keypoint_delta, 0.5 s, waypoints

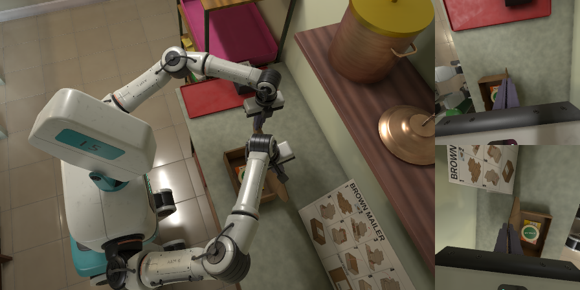R 228 990 412, 36 92 12, -88 38 -28, 5. L 173 1033 606, 0 100 0, 95 0 30, 2. Base. Camera 1215, 2 89 45, 100 -2 0

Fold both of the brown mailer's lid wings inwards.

R437558479598392531612423535 L500500500496500499505500501 B500500500
